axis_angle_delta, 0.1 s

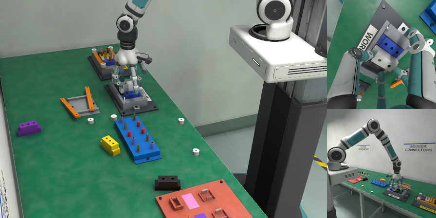R 530 -223 85, -1 0 -100, 98 -17 -1, 53, tips 0 -36 147, 89 -29 145, 22 31 147, -17 24 144, -90 -29 145. Base. Camera 797 1233 884, -23 -81 -53, -97 26 3

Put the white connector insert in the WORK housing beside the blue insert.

position: 0.0 -0.1 -0.4; gripper: 3.8; thumb: 0.0 0.8 -0.3; index: 0.0 0.0 0.0; middle: -0.5 -1.1 -0.4; ring: -0.1 0.0 0.0; little: -0.1 0.0 0.0
base: 0.0 0.0 0.0
